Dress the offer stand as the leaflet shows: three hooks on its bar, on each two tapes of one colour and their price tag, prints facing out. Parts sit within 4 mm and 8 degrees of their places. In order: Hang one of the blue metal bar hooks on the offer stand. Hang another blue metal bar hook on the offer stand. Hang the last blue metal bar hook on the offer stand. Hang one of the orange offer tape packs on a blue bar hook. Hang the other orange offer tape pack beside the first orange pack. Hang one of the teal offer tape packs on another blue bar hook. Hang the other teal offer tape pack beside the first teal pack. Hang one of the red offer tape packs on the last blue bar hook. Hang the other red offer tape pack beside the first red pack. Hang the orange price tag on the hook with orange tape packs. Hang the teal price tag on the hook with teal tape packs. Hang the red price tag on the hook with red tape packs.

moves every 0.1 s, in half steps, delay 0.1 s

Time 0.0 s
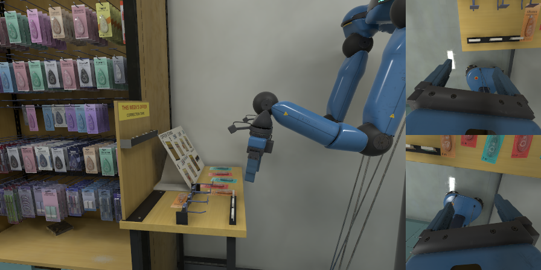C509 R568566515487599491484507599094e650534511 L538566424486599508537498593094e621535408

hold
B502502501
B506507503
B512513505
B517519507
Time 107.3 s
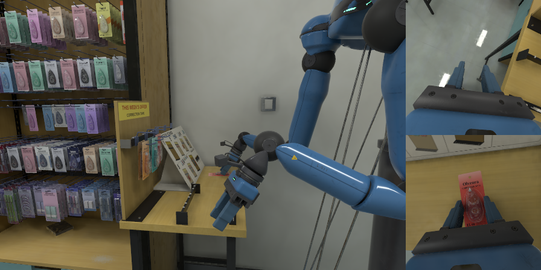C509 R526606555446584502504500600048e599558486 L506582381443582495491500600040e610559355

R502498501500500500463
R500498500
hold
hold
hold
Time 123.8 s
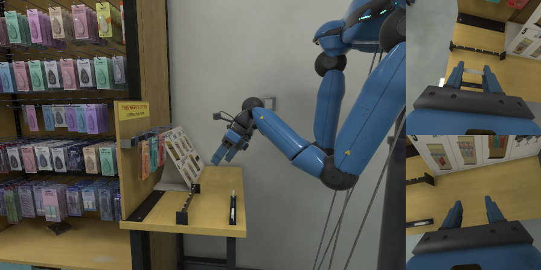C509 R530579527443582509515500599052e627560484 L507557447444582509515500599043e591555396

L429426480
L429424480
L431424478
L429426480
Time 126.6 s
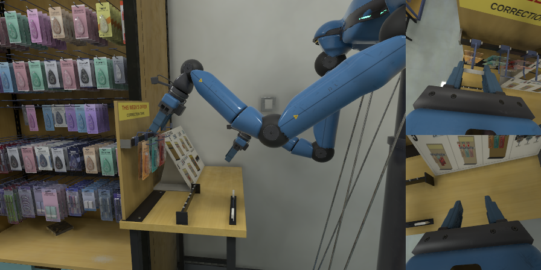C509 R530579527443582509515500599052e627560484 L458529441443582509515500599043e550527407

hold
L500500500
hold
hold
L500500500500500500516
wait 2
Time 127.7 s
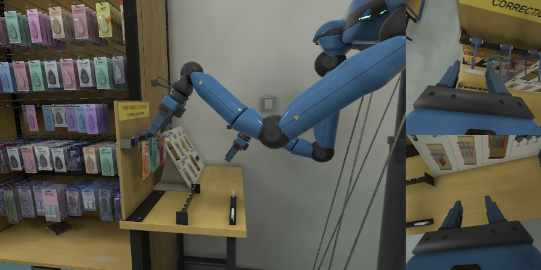C509 R530579527444582509515500599052e627560484 L458531441443582509515500599059e550528407

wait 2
L515492497
L534486496
L560486499
L579494504
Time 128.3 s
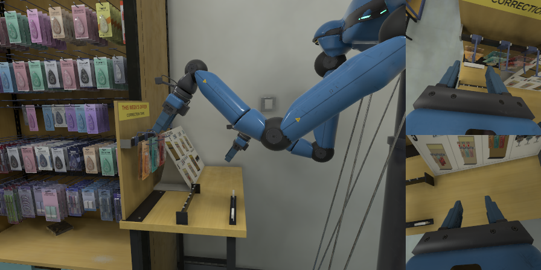C509 R530579527444582509515500599052e627560484 L461529440443582509515500599059e552529407

L583516517
L579542532
L576558540
L573560543
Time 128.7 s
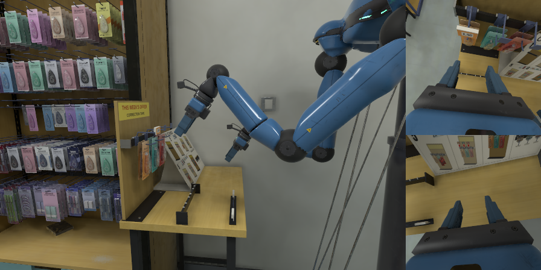C509 R530579527443582509515500599052e627560484 L481534445443582509515500599059e562538407

L573560543
L572560541
L572560541
L573558543
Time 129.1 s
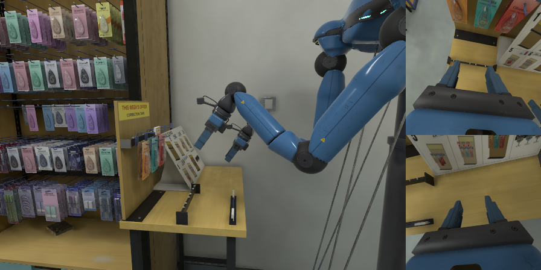C509 R530579527444582509515500599052e627560484 L497548454443582509515500599059e576547407

L573560543
L572560541
L572560541
L570560540
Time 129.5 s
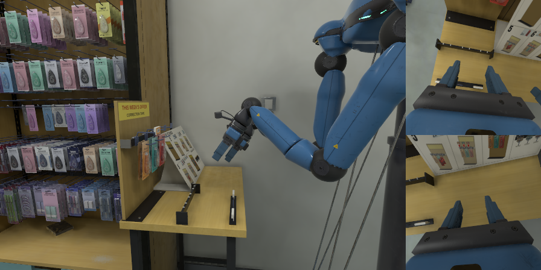C509 R530579527444582509515500599052e627560484 L513561464443582509515500599059e589552405

L567568538
L560574534
L543582526
L528588517
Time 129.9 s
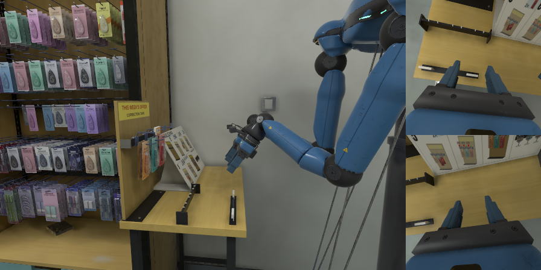C509 R530579527444582509515500599052e627560484 L527577472443582509515500599059e597555402

L515578507
L504560501
L500540500
L500522500
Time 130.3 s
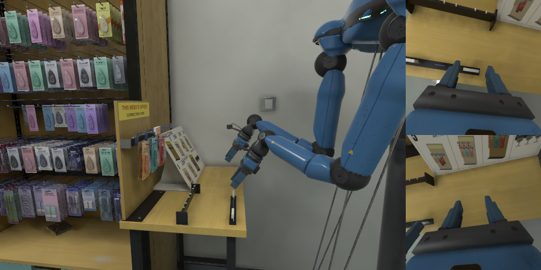C509 R530579527444582509515499599052e627560484 L530593473443582508515500599059e601557399

L500508500
L500502500
hold
hold
L500500500
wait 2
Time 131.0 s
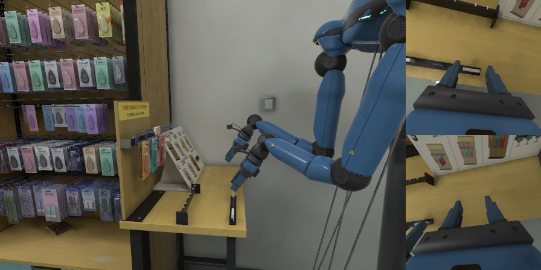C509 R530579527444582509515500599052e627560484 L530595473443582509515500599059e601557398

hold
L497512498
L492526497500500500496
L494534498
L497534500500500500495
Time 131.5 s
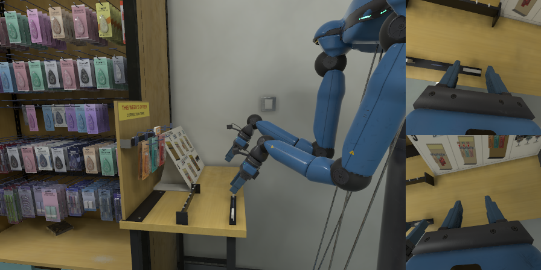C509 R530579527443582509515500599052e627560484 L529598473443582509515500599059e601557398

L498526499
L500514500
L500508500
hold
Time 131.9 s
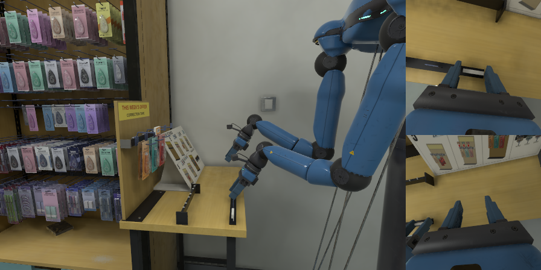C509 R530579527444582509515500599052e627560484 L528603473443582509515500599054e601557398

L500500500
L500500500500500500460
L500500500500500500460
L502498501500500500460
hold
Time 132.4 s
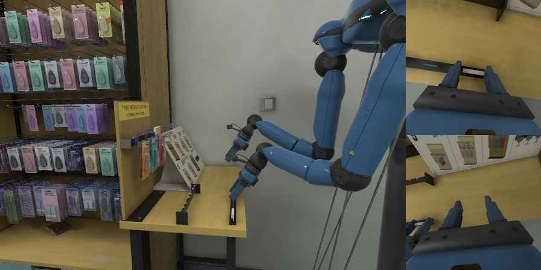C509 R530579527444582509515500599052e627560484 L528604473443582508515500599051e600557398

L500500500500500500460
L500500500500500500490
L501500498500500500490
L501500498500500500490
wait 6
L500482500
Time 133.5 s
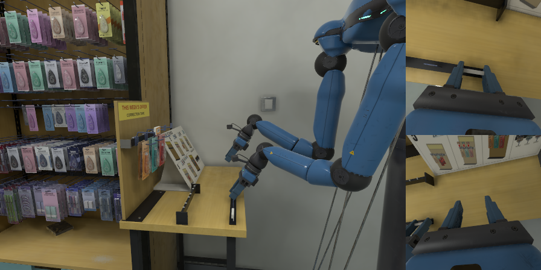C509 R530579527444582509515500599052e627560484 L528604473443582508515500599043e601557398

L500464500
L500450500
L500440500
L496422499
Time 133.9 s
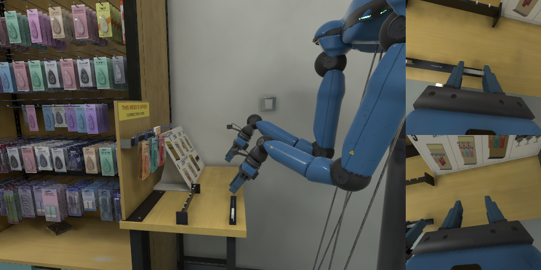C509 R530579527443582509515500599052e627560484 L528595473444582509515500599043e600557398

L490408497
L475404493
L460406489
L446412485
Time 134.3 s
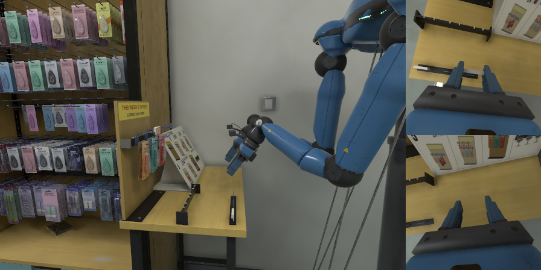C509 R530579527443582509515500599052e627560484 L524575472444582509515500599043e598555402

L437418483
L432424479
L431424478
L429424480
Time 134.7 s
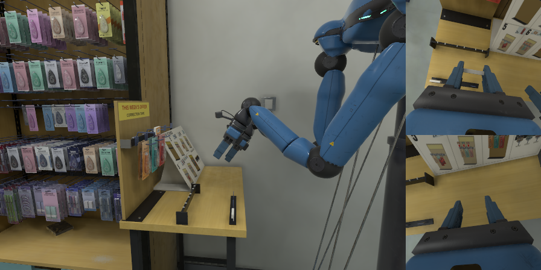C509 R530579527443582509515500599052e627560484 L510558468444582509515500599043e588551408

L431426481
L431426481
L429424480
L428426479
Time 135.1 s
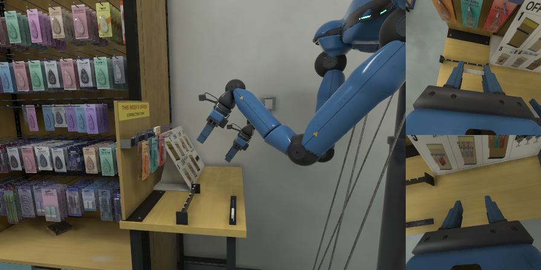C509 R530579527443582509515500599052e627560484 L495541464444582509515500599043e575543414

L426430480
L422438486
L415452494
L423472500
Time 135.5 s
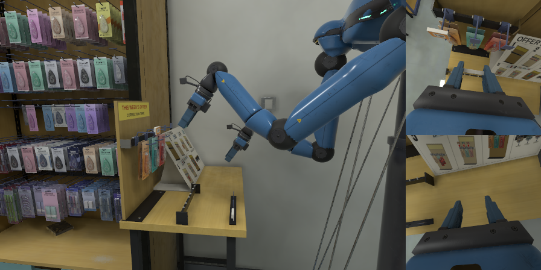C509 R530579527443582509515499599052e627560484 L480528460444582508515500599043e560531417

L438490504
L459498506500500503500
L479500504
L492500504
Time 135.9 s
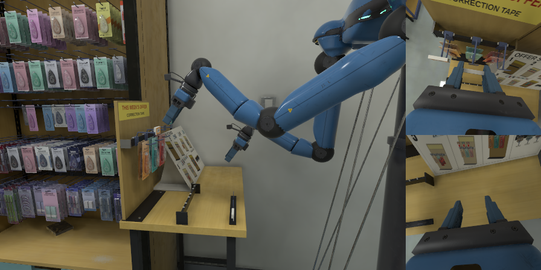C509 R530579527444582509515499599052e627560484 L465524461443582508515500599043e552522419

L496500502
hold
hold
hold
hold
